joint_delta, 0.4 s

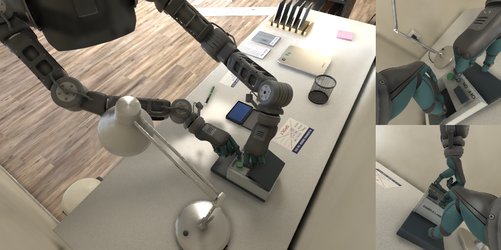R joints 55 -14 -85 52 -11 -39 77, 605 276 69, 44 24 -87, 75 43 50, 43, tips 15 8 124, 15 89 125, 6 44 74, -10 40 66. L joints 45 31 -22 65 63 -72 -61, 685 325 112, 17 11 -98, -51 86 1, 21, tips 17 -22 106, 18 -70 108, 6 -45 63, -10 -42 56. Torso joints 474. Camera 1008 -15 823, -60 22 -77, 40 91 -5

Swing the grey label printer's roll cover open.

R497498494491534499477485t500501500i504465495m500500500r500500500 L507502501503497504495485t500497499i500504499m500500500r500499500 T499
